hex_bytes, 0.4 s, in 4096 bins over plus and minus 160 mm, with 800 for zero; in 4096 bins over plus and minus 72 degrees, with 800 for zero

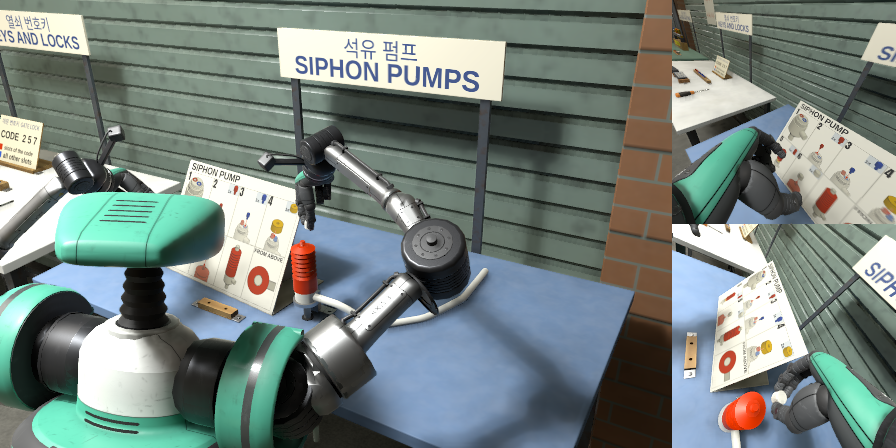R -79 563 1176, 0 100 -1, -24 1 97, 12, tips 15 31 124, 23 59 125, 6 58 125, -10 43 56, -22 42 51. L -408 525 1227, 63 71 32, 45 0 -89, 34, tips 15 -13 125, 15 -81 126, 6 -43 74, -10 -40 66, -21 -39 59. Base. Camera 786, -2 44 90, 100 4 0

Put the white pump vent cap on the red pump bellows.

8287D180F800800800FFF800800800800800800800800800800800800800800800800800800800800800A53800800800800800800800800800800800800800800800800800800
